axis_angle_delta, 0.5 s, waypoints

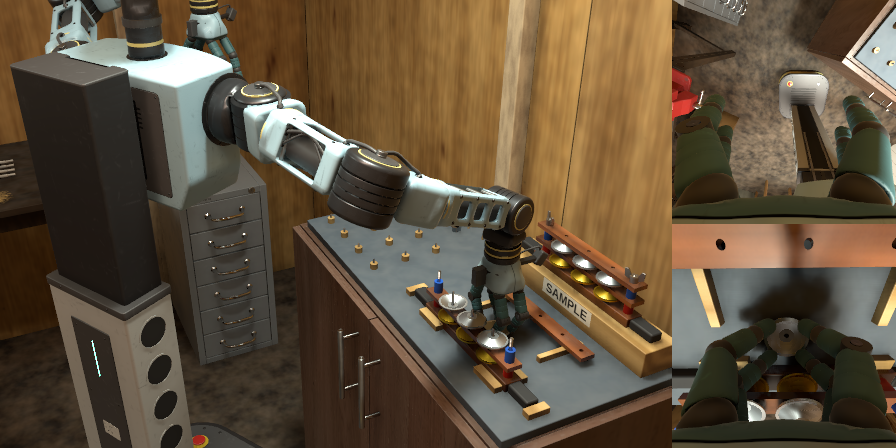R 249 -587 40, 0 0 -100, -50 -87 0, 20, tips 19 -15 131, 19 21 131, -19 20 131, -19 -15 131. L 362 172 332, 0 0 -100, 0 -100 0, 112, tips 19 66 131, 19 -66 131, -19 -66 131, -19 66 131. Base. Camera -776 -1010 831, 70 53 -48, 59 -81 -2

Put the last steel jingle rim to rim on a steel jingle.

right position: 0.2 0.7 10.4; rotation: -0.02 -0.05 -1.00 2.0; gripper: 0.5; thumb: 0.0 1.0 -0.4; index: 0.0 -1.4 -0.4; middle: 0.0 -1.5 -0.5; ring: 0.0 1.3 -0.5
left position: 0.0 0.0 0.0; rotation: -0.71 -0.71 -0.04 0.1
base: 0.0 0.0 0.0
